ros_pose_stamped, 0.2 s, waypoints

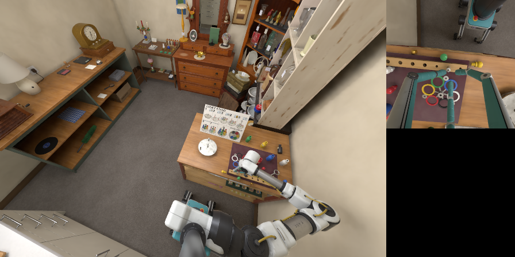R 451 -218 896, 1 0 -100, 36 93 1, 27, tips 0 -20 200, 17 10 200, -17 10 200. Base. Camera 43 15 1971, 51 21 -83, 37 -93 -1
pose: {position: {x: 0.4508, y: -0.2184, z: 0.8956}, orientation: {x: 0.181, y: 0.984, z: 0.003, w: 0.002}}
gripper: {position: 0.0275}
thumb: {thumb_x: 0.0000, thumb_y: -0.0201, thumb_z: 0.1997}
index: {index_x: 0.0174, index_y: 0.0101, index_z: 0.1997}
middle: {middle_x: -0.0175, middle_y: 0.0102, middle_z: 0.1996}
base: {forward: 0.0000, left: 0.0000, turn_left: 0.000}

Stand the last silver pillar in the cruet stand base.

pose: {position: {x: 0.4492, y: -0.2263, z: 0.8783}, orientation: {x: 0.181, y: 0.984, z: 0.000, w: 0.002}}
gripper: {position: 0.0278}
thumb: {thumb_x: 0.0000, thumb_y: -0.0196, thumb_z: 0.1994}
index: {index_x: 0.0170, index_y: 0.0099, index_z: 0.1992}
middle: {middle_x: -0.0170, middle_y: 0.0099, middle_z: 0.1994}
base: {forward: 0.0000, left: -0.0001, turn_left: 0.000}
